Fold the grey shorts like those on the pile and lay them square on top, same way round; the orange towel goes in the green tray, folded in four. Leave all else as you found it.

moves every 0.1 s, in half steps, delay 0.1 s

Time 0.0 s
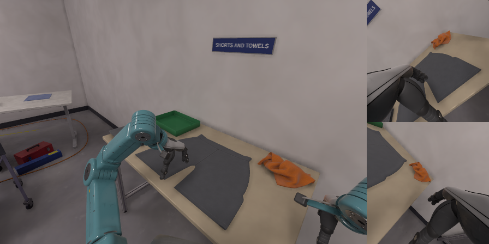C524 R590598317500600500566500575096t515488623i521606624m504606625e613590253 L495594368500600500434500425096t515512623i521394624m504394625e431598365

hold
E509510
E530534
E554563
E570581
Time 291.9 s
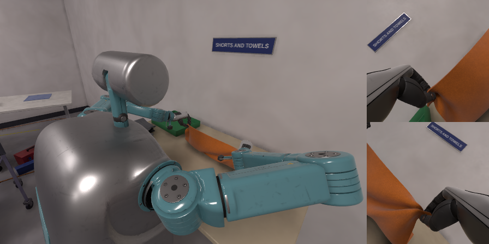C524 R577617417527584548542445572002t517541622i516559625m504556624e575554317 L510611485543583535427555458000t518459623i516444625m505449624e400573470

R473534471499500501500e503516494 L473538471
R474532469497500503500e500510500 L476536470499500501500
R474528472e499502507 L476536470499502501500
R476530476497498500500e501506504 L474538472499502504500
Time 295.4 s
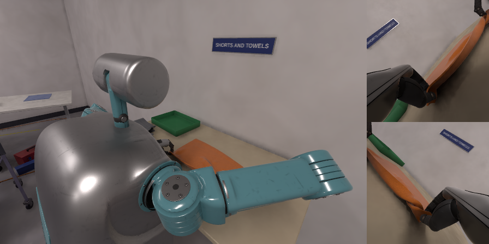C524 R554642392522586545537450578002t518541622i516559625m504556624e575559323 L485642456542586529422550463000t518459623i516444625m505449624e384584463

hold
hold
R501500499494500503500 L500500500497502506500
R501500499487500507500t501519491i504482493m500494497e499484490 L500500503492502511500t501475488
R500500500484500507500t500516493i504484494m500495498e500484486 L500498503487504513500t500481492i503516494m500504498
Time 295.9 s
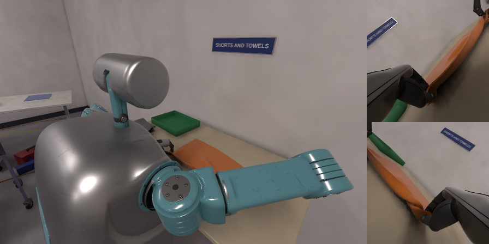C524 R554642392520588543537453580002t518541622i516559625m504556624e575559323 L484642456539588527420547463000t518459623i516444625m505449624e384584463

R499500499484500507500t499515495i503485495 L499498501487504513500t498494498i504507498m500498500
R500498497483500509500t498510497i502488496m501497499e497482489 L499500501487504516500t497504501i504500500m500494501
R499498499482500510500t497500500i501496498m501502500e498484484 L497502500486502517500t496505501i503499500m500493501
R500500497482500510500t496493501i502501500m500505501 L497500500486502517500t496508501i502496500m500491501
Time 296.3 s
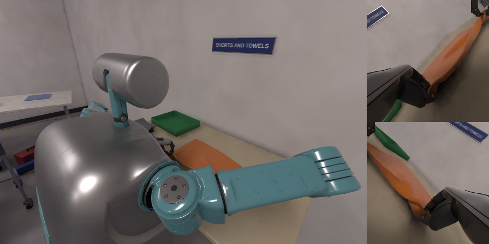C524 R554642391515594532540465585003t519540623i520560626m504556624e575555320 L484642456530594517415535461002t517461624i520443625m505445624e384580464

R500500497482500510500t496493501e494480500 L496500499487502518500m500496501
R499502496480500509500t496490501i501505500m500508501 L493504496489502520500t500508500i500492500m500493500
R497502494480500509500i500503500m500503501e496478504 L493506493490502521500t500502500i500498500m500499500
R496502493483500509500t499491500i500508500m500507500e499484499 L491506492490500521500t501505500i500494500m500494500
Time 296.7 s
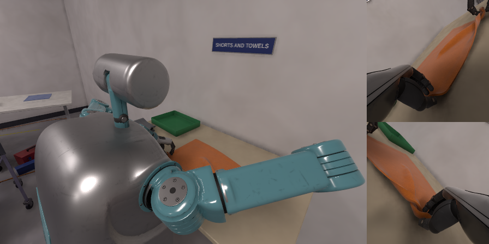C524 R553643390508598518542480589017t515531624i521563625m504563625e574550320 L482643455517598508410519460017t515469625i521438625m504438625e386578465

R496502493483500509500t500498500i500502500m500501500e499490499 L490506490490500521500t500501500i500498500m500498500
R497502494484500507500t501495500i500506500m500506500 L489504492493500518500t500507500i500493500m500493500
R499500496489500506500t501500500i500501500m500502500e497490500 L489504492494500514500t500502500i500499500m500499500
R501500496490500504500t500494500i500507500m500507500e499494496 L489504489494500511500t500507500i500494500m500494500
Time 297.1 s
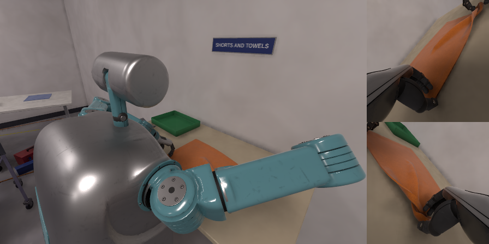C524 R552643388503600506543493590028t515525624i521568626m504568626e573547320 L479644453503600502409503459026t515473625i521433625m504433625e390575467

R501498496493500504500t500499500i500501500m500502500 L489502489496500510500t500501500i500499500m500499500
R501498496494500503500t500493500i500506500m500507500e500496494 L490500490497500509500t500507500i500493500m500493500
R500496497496498501500t500498500i500501500m500501500e501502490 L489500492497498506500t500508500i500492500m500492500
R503494497496500501500t500494500i500506500m500505500 L489502489496500504500
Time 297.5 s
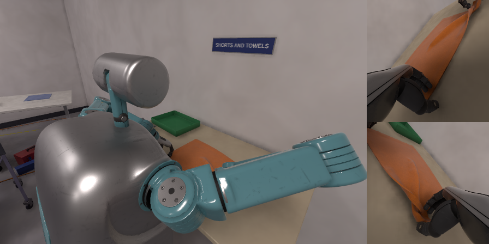C524 R552642387500600501543499590037t515521624i521573626m504573626e573546319 L477644451496600499409496459035t515478625i521428626m504428625e391575467

R503492500t500499500i500501500m500501500 L489502489497500503500
R501486501500500500500t500496500i500504500m500504500 L490498490i500498500m500498500
R503484500t500499500i500501500m500502500 L490500490500500503500
R504484499t500497500i500503500m500503500 L493498493
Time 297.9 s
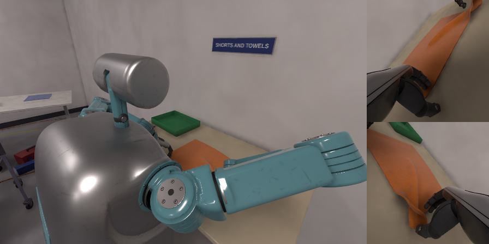C524 R553640387500600500543500590044t515517624i522576626m504576626e572544318 L474645448494600498409494459047t515484625i521422625m504422625e389575467

R504486501e501496484 L496496493
R504484501e500500486 L496492496
R506484500e498496487 L496486496
R506482500e496488490 L497482497
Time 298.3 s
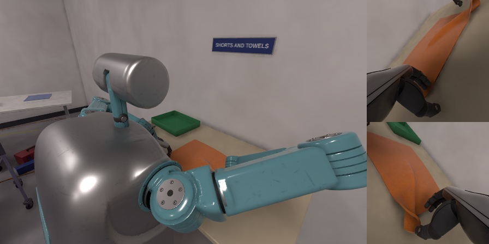C524 R554637387500600500543500590048t515515624i522578626m504579626e572543315 L473643447493600498409493459048t515484625i521421626m504422625e389574466

R507480501e494484492 L499480496
R507482501e496484490 L499478499
R507484501 L499480499
R504490501 L500488500
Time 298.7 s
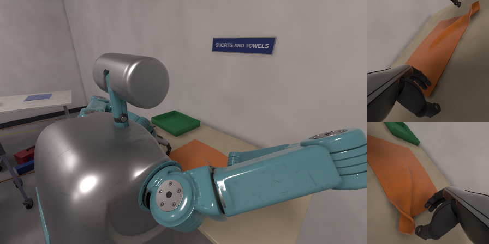C524 R555633387500600500543500590048t515515624i522578626m504579626e571540313 L473639446493600498409493459048t515484625i521421626m504422625e388573466

hold
L500500500
hold
Rt500499500i500501500 L503498497t500501500m500499500
R503492503 L518490490500508497500
